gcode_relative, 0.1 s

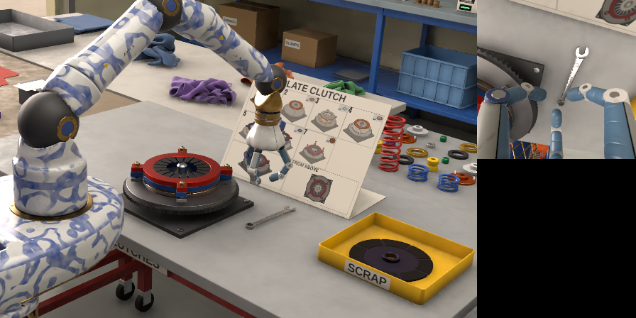R 597 -97 90, -2 0 -100, -26 -97 0, 34, tips 0 -25 132, 21 13 133, -22 12 132. Base. Camera -734 -1134 822, 71 60 -37, 66 -75 6

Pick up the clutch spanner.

G91 G1 X3.0 Y-8.8 Z-15.7 A-0.2 B0.2 C4.3 S34.0
